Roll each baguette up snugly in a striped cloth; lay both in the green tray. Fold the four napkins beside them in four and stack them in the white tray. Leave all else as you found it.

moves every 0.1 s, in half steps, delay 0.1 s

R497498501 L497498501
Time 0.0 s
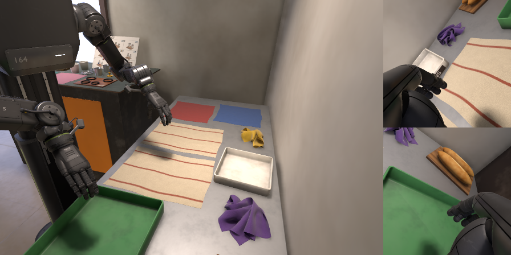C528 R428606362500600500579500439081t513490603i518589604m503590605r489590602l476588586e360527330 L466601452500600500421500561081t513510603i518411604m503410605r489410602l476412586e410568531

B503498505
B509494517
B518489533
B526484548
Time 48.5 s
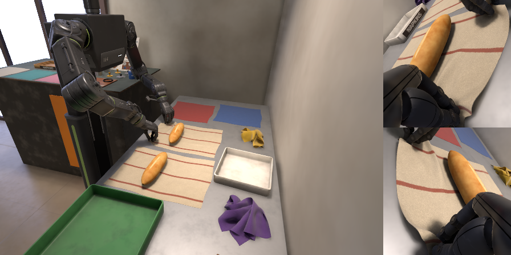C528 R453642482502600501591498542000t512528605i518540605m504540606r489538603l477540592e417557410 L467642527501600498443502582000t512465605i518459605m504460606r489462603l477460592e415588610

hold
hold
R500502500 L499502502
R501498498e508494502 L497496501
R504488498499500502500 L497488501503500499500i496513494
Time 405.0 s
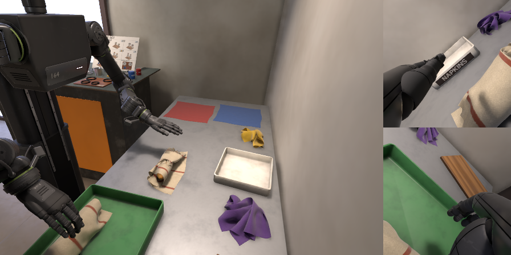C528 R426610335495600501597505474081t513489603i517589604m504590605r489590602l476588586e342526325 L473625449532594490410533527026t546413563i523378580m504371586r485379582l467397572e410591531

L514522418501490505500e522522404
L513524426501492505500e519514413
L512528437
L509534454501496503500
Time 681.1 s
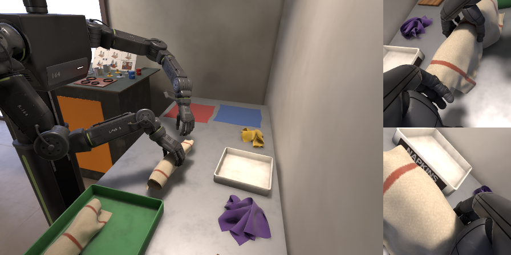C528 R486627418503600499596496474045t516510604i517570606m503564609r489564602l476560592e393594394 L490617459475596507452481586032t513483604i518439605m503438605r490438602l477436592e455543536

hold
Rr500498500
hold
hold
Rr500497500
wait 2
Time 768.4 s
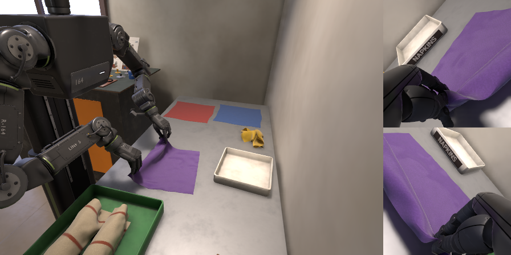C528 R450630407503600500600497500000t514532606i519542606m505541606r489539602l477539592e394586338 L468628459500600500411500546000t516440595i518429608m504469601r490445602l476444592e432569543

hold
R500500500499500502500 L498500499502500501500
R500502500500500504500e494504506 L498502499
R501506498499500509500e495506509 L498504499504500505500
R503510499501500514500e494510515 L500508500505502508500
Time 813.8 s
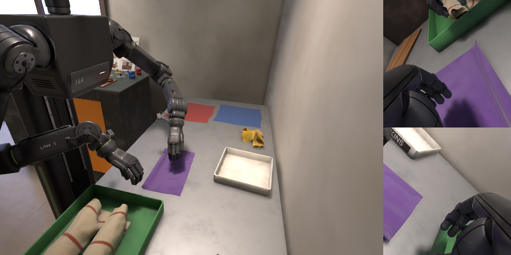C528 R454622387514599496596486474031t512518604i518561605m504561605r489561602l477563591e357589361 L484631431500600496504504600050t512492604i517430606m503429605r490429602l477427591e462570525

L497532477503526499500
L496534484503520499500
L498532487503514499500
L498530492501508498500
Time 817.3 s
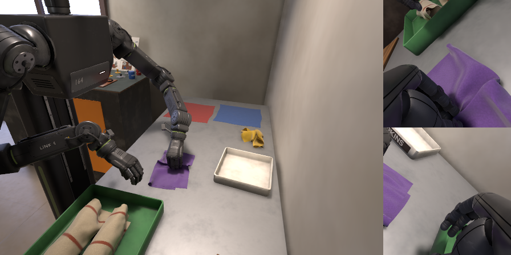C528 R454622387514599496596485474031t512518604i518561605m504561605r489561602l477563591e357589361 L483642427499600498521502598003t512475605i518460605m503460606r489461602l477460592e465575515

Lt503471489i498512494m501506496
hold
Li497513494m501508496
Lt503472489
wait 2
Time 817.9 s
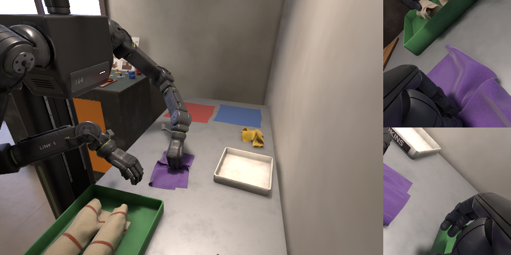C528 R454622387514599496596485474031t512518604i518561605m504561605r489561602l477563591e357589361 L483642427499600498521502598000t512473605i517461604m505460606r489461603l477460592e465575515

Lt504472488
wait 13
L499502502
L499498502
L499492502
L498486499
L498476499
L498468499
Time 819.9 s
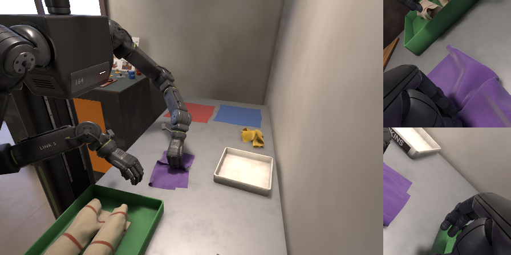C528 R454622387514599496596486474031t512518604i518561605m504561605r489561602l477563591e357589361 L483641427499600498521502598000t512473605i517461604m505460606r489461603l477460592e465574515

L500462500498498499500
L500456500498496499500
L502450501497492501500
L503446499497490501500
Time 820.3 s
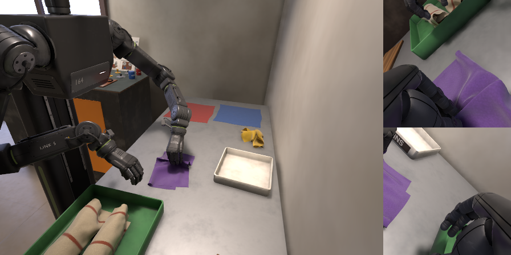C528 R454622387514599496596486474031t512518604i518561605m504561605r489561602l477563591e357589361 L484635427500600497520503598000t512473605i517461604m505460606r489461603l477460592e466572517

L505444499495488501500
L505446499495488501500
L505450499495488501500
L504458500497490501500
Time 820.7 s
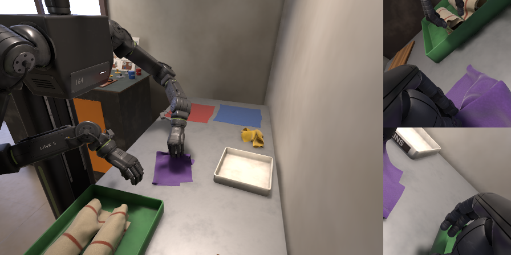C528 R454622387514599496596486474031t512518604i518561605m504561605r489561602l477563591e357589361 L484626427500600495514505599000t512473605i517461604m505460606r489461602l477460592e466570520

L503470499
L501478498498496499500
hold
L500494500499498502500
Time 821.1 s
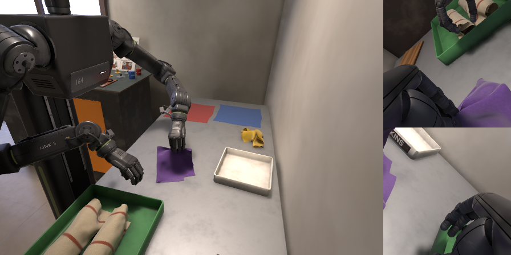C528 R454622387514599496596486474031t512518604i518561605m504561605r489561602l477563591e357589361 L485620426500600493510507599000t512473605i517461604m505460606r489461602l477460592e467568522

hold
hold
hold
L498496499500498500500
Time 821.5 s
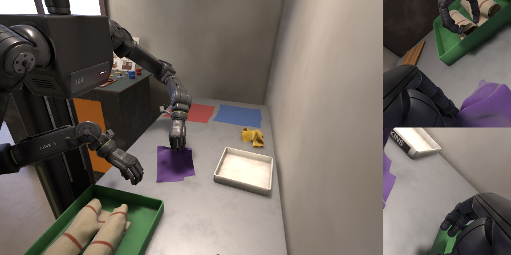C528 R454622387514599496596486474031t512518604i518561605m504561605r489561602l477563591e357589361 L486620426499600493509507599000t512473605i517461604m505460606r489461602l477460592e467568522

L500490500498496499500
L503482499498494499500
L507474500498490499500
L512464500497488498500
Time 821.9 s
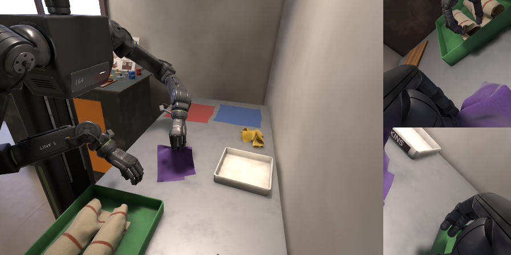C528 R454622387514599496596486474031t512518604i518561605m504561605r489561602l477563591e357589361 L486618426499600492506508600000t512473605i517461604m505460606r489461602l477460592e467568522

L514456499496484500500
L515450497496482500500
L515448497496480500500
L517448498496480500500
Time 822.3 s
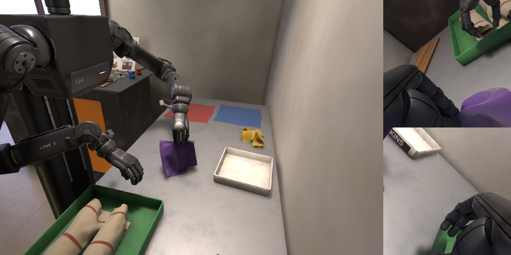C528 R454622387514599496596486474031t512518604i518561605m504561605r489561602l477563591e357589361 L489611426500600490497510599000t512473605i517461604m505460606r489461602l477460592e467566524

L517450498494482499500
L514456499496484500500
L511462497496486500500
L508472498497490501500
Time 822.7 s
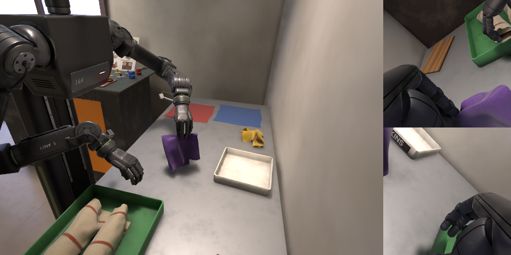C528 R454622387514599496596486474031t512518604i518561605m504561605r489561602l477563591e357589361 L492603426502599488487513598000t512473605i517461604m505460606r489461603l477460592e467565525

L505480499498492499500
L503488499498496499500
L500494500
hold
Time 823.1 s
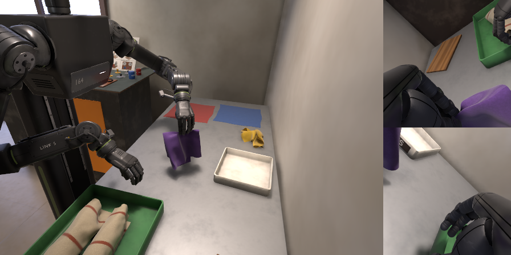C528 R454622387514599496596486474031t512518604i518561605m504561605r489561602l477563591e357589361 L493600425503599486483514598000t511473605i517461604m505460606r489461603l477460592e468564525

hold
hold
hold
hold
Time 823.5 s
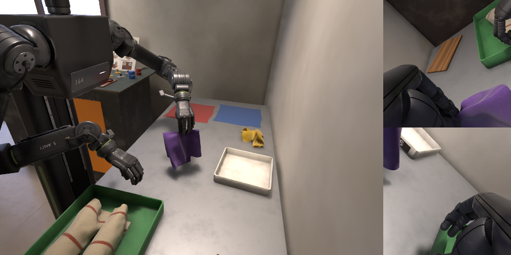C528 R454622387514599496596486474031t512518604i518561605m504561605r489561602l477563591e357589361 L493600425503599486483514597000t511473605i517461604m505460606r489461603l477460592e468564525

L496500500
hold
hold
L497498501
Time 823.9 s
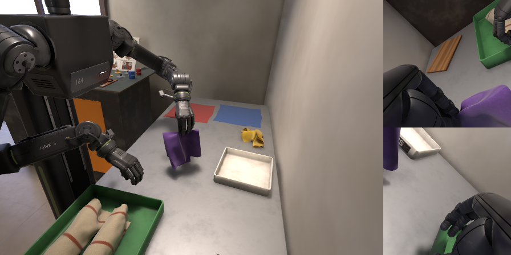C528 R454622387514599496596486474031t512518604i518561605m504561605r489561602l477563591e357589361 L493600425503599486483514597000t511473605i517461604m505460606r489461603l477460592e468564525

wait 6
L503498499500498500500
L509496501498494499500
L521492501497488498500
L532490500495482497500
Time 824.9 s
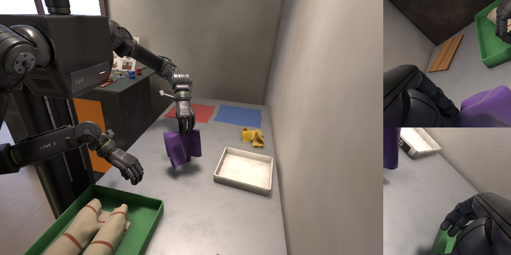C528 R454622387514599496596486474031t512518604i518561605m504561605r489561602l477563591e357589361 L494599426503599486481515597000t511473605i517461604m505460606r489461603l477460592e468564525

L544488500493476496500
L554484499491472495500
L563482500490466494500
L567482500490464494500
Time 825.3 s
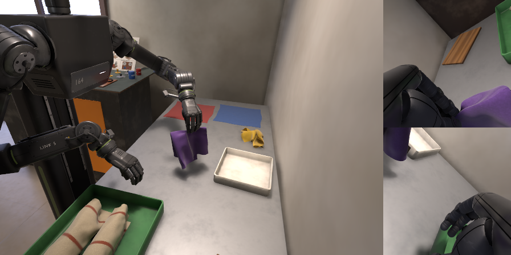C528 R454622387514599496596486474031t512518604i518561605m504561605r489561602l477563591e357589361 L502597425507598482468519593000t511473605i517461604m505460606r489461603l477460592e467564525

L571480502488462493500
L571482502488462493500
L572482500488462493500e502514480
L573484499489462491500
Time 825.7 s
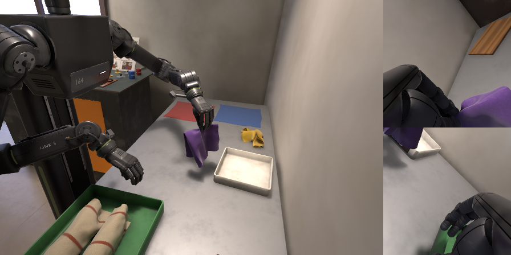C528 R454622387514599496596486474031t512518604i518561605m504561605r489561602l477563591e357589361 L514594426514597478450526583000t511473605i517461604m505460606r489461603l477460592e467567523

L574488497489462491500
L576492496488462488500
L576498496489464487500
L577500495489464487500
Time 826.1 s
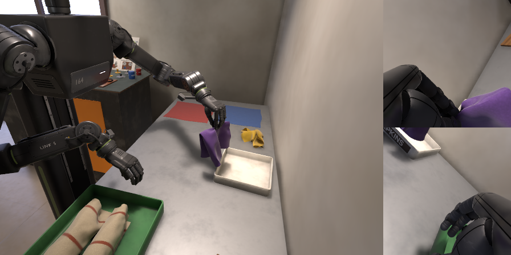C528 R454622387514599496596486474031t512518604i518561605m504561605r489561602l477563591e357589361 L527592425524594476435534568000t511473605i517461604m505460606r489461603l477460592e468570518

L577502495490464485500
L578502493490464485500
L578504493490466485500
L578508490490468485500
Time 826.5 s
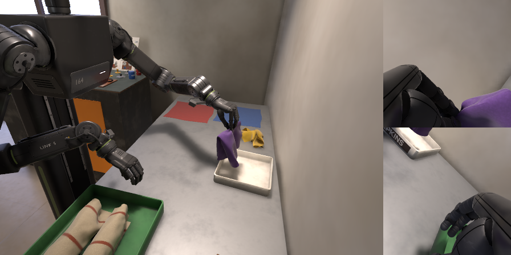C528 R454622387514599496596486474031t512518604i518561605m504561605r489561602l477563591e357589361 L541593424535591476426542552000t511473605i517461605m505460606r489461603l477460592e468575510

L574512488492472486500
L572516484494476487500
L570520483494480487500
L565522480495484488500
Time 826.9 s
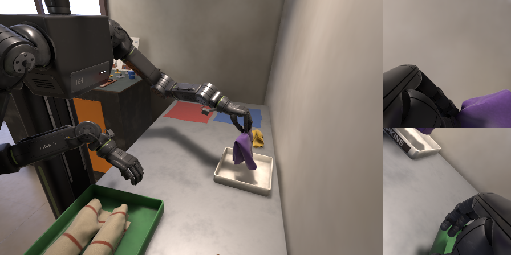C528 R454622387514599496596486474031t512518604i518561605m504561605r489561602l477563591e357589361 L555595422545587478422550538000t511473605i517461605m505460606r489461603l477460592e468579499

L556522480497488489500
L545520483498490492500
L533514487
L521508492499496495500
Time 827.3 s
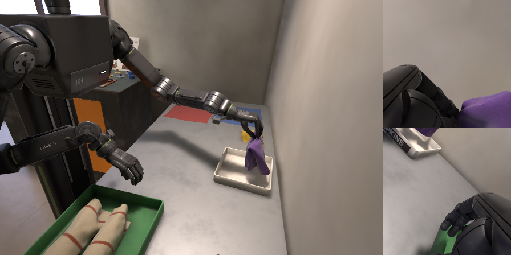C528 R454622387514599496596486474031t512518604i518561605m504561605r489561602l477563591e357589361 L564599419551584480422554531000t511473605i517461605m505460606r489461603l477460592e470580488

L510504494
hold
hold
hold
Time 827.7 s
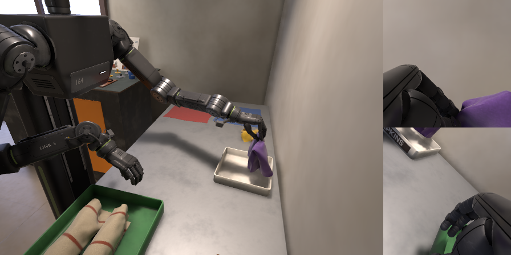C528 R454622387514599496596486474031t512518604i518561605m504561605r489561602l477563591e357589361 L567600418552583480423556530000t511473605i517461605m505460606r489461603l477460592e470579485

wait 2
L499502502
L500506500e504496500
L503514499
L505520499
L503528499
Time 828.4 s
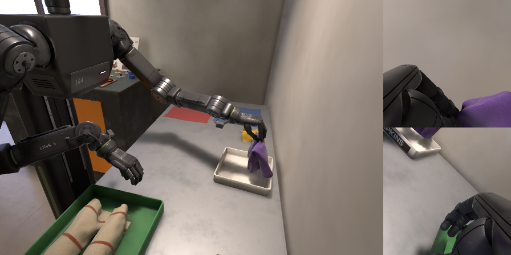C528 R454622387514599496596486474031t512518604i518561605m504561605r489561602l477563591e357589361 L567601418552583480423556530000t511473605i517461605m505460606r489461603l477460592e470579485

L500534500
L494538503
L485536505
L474534508
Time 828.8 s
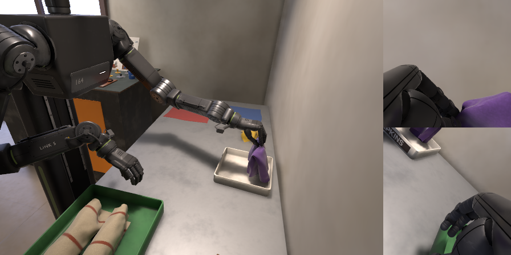C528 R454622387514599496596486474031t512518604i518561605m504561605r489561602l477563591e357589361 L568607418552583480423556530000t511473605i517461605m505460606r489461603l477460592e469580483

L467530513
L461530514501498503500
L459530515
L460530513501500503500
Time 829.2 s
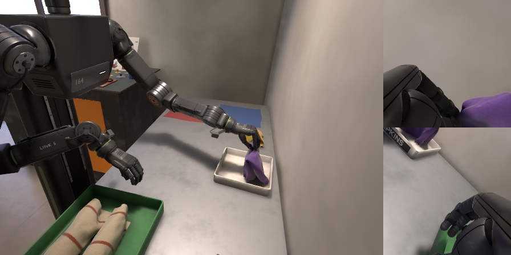C528 R454622387514599496596486474031t512518604i518561605m504561605r489561602l477563591e357589361 L563612420552583480423556530000t511473605i517461605m505460606r489461603l477460592e465584484

L460532513502500504500
L461532514501500505500
L461532514501500505500
L463534515501500505500
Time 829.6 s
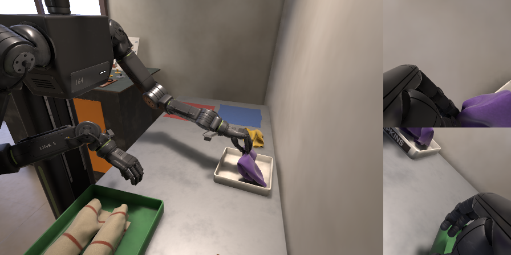C528 R454622387514599496596486474031t512518604i518561605m504561605r489561602l477563591e357589361 L556618422550584481421554530000t511473605i517461605m505460606r489461603l477460592e460587487

L461534514503500506500
L461534514504500509500
L462532513503500511500
L464532514503500511500e490504522
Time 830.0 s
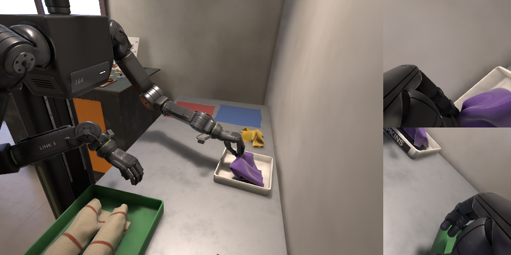C528 R454622387514599496596486474031t512518604i518561605m504561605r489561602l477563591e357589361 L550624424547586482419550531000t511473605i517461605m505460606r489461603l477460592e455590490

L465530512505500512500
L470528512506500510500
L473522510504500509500
L479516508502500508500
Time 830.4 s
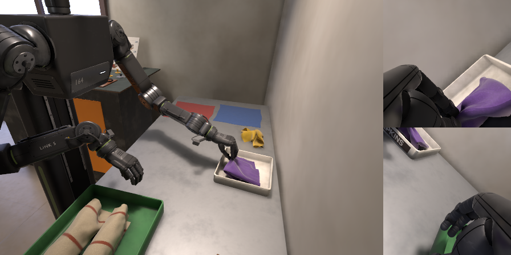C528 R454622387514599496596486474031t512518604i518561605m504561605r489561602l477563591e357589361 L544629426541590484416544532000t511473605i517461604m505460606r489461603l477460592e453590493

L485510505
L492506502
hold
L497500501
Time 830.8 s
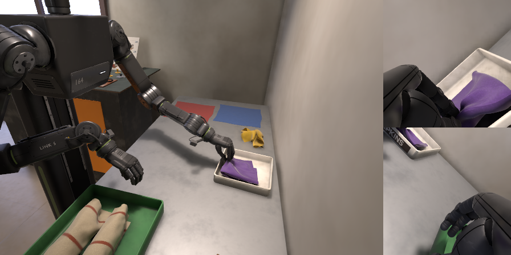C528 R454622387514599496596486474031t512518604i518561605m504561605r489561602l477563591e357589361 L542631427538591485415541532000t511473605i517461604m505460606r489461603l477460592e452591494

hold
hold
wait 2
L501492498
L505486499
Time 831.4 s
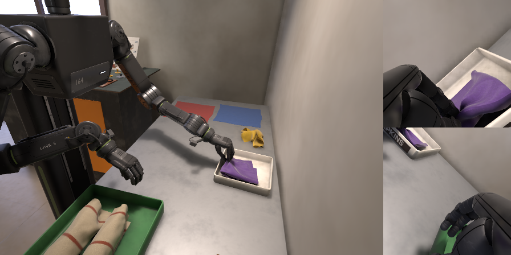C528 R454622387514599496596486474031t512518604i518561605m504561605r489561602l477563591e357589361 L542632427538591485415541532000t511473605i517461604m505460606r489461603l477460592e452591494

L512474495
L517462494
L522448490
L528434488500502500500
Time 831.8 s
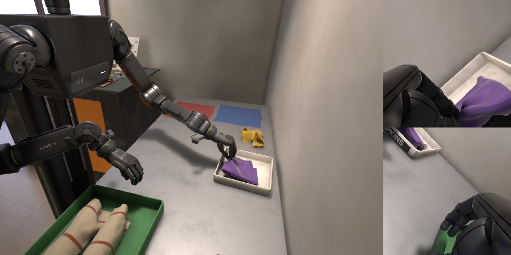C528 R454622387514599496596486474031t512518604i518561605m504561605r489561602l477563591e357589361 L544627426538591485415541532000t511473605i517461604m505460606r489461603l477460592e454590494

L526424487502504501500
L522418490502506501500
L513416489501508503500
L505414491501510503500
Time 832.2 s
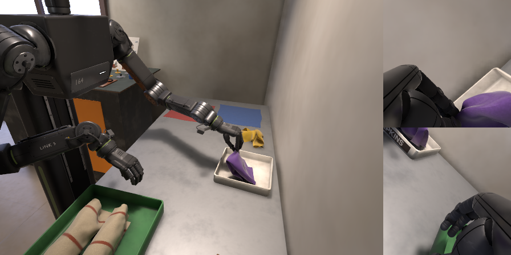C528 R454622387514599496596486474031t512518604i518561605m504561605r489561602l477563591e357589361 L548615424537592485415540534000t511473605i517461604m505460606r489461603l477460592e460586495

L497416494501514503500
L487418495502518504500e536464533
L476430497504522505500
L466442499506526506500
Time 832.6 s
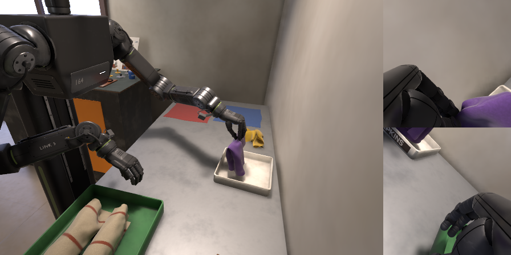C528 R454622387514599496596486474031t512518604i518561605m504561605r489561602l477563591e357589361 L548601423534592483418538542000t511473605i517461604m505460606r489461603l477460592e466581498

L457458498506530506500
L450472498507534509500
L444484500507538509500
L439490501507538509500
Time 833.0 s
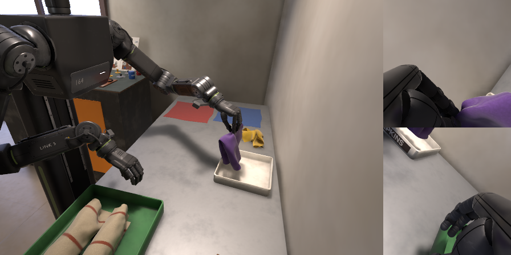C528 R454622387514599496596486474031t512518604i518561605m504561605r489561602l477563591e357589361 L541595423528594481425534557000t511473605i517461604m505460606r489461603l477460592e470576505

L436494502508540510500
L436496502508540510500
L437498500509540508500
L437498500509540508500
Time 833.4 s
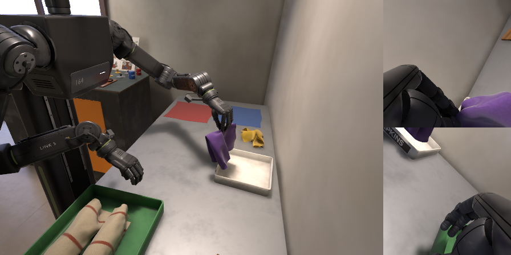C528 R454622387514599496596486474031t512518604i518561605m504561605r489561602l477563591e357589361 L530594423519596481438527574000t511473605i517461604m505460606r489461603l477460592e471571512

L436498499509540508500
L436498499508540510500
L437500500508540510500
L439502501509540508500
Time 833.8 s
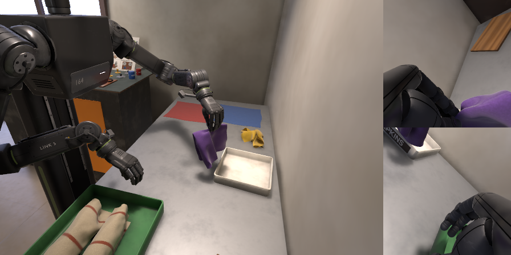C528 R454622387514599496596486474031t512518604i518561605m504561605r489561602l477563591e357589361 L520594423511598482456521587000t511473605i517461604m505460606r489461603l477460592e471568516

L441508502509540505500
L441512502510540503500
L441516502510540503500
L442518503511538502500
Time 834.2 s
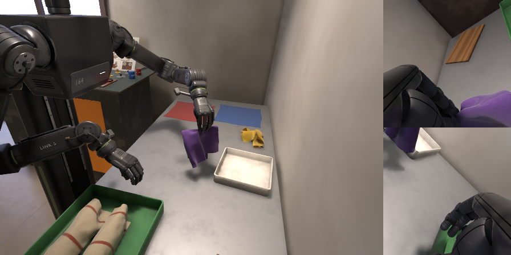C528 R454622387514599496596486474031t512518604i518561605m504561605r489561602l477563591e357589361 L510595423505599486476515596000t511473605i517461604m505460606r489461603l477460592e472565518

L442520503511538502500
L444520504511538502500
L444520504511538502500
L447518503511538502500
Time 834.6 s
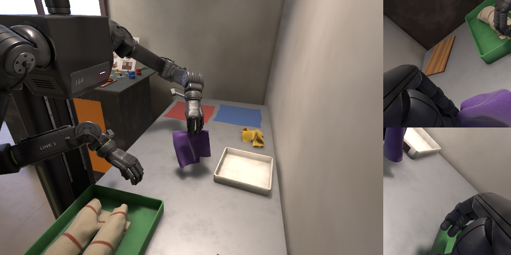C528 R454622387514599496596486474031t512518604i518561605m504561605r489561602l477563591e357589361 L500599424502600491498509600000t512473605i517461604m505460606r489461602l477460592e472565518

L452516502509532501500
L461512503508526502500
L471508502506520501500
L480506502504514500500
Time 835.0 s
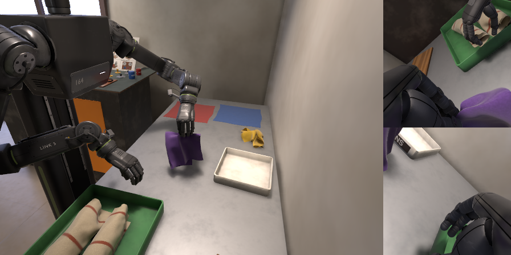C528 R454622387514599496596486474031t512518604i518561605m504561605r489561602l477563591e357589361 L493601425500600496516504599000t512473605i517461604m505460606r489462602l477460592e473565518

hold
L493502500502504501500
hold
hold
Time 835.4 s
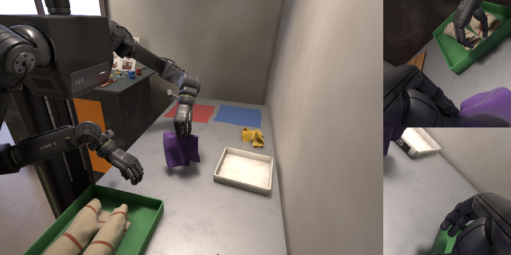C528 R454622387514599496596486474031t512518604i518561605m504561605r489561602l477563591e357589361 L491602425500600498521502598000t512473605i517461604m505460606r489462602l477460592e473565517

hold
hold
hold
hold
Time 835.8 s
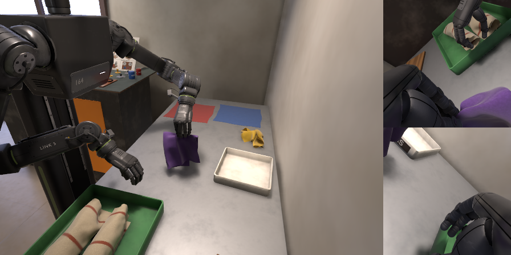C528 R454622387514599496596486474031t512518604i518561605m504561605r489561602l477563591e357589361 L491602425499600498521502598000t512473605i517461604m505460606r489462602l477460592e473565517

hold
hold
hold
hold
L499500502498500499500
